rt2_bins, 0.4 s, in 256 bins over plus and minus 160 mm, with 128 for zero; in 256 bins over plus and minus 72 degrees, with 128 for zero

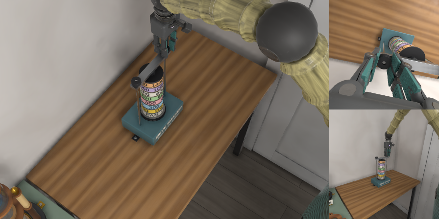R 727 -435 350, 0 0 -100, 35 94 1, 27. Camera 444 425 1458, 16 -49 -86, -95 -32 0

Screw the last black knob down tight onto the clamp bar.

0 128 129 126 129 128 127 214
